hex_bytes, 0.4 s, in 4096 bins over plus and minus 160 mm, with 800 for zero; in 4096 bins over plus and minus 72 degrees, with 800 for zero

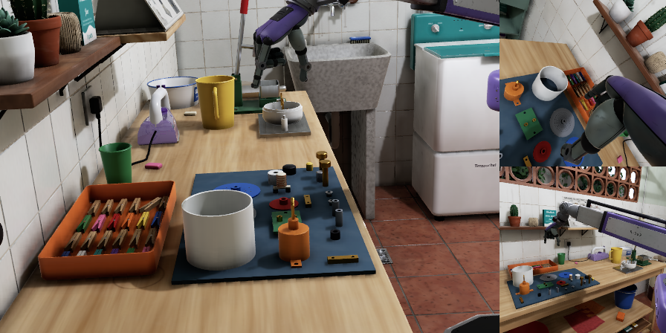R 43 224 1171, -1 100 6, -89 1 -45, 57, tips 15 -4 122, 16 99 120, 6 37 87, -9 31 79, -18 32 70. Base. Camera 513, -2 32 95, 100 6 0

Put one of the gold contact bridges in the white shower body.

C238039E783270D9057EE8018348078017C98198037F47E9800800800800800800800800800
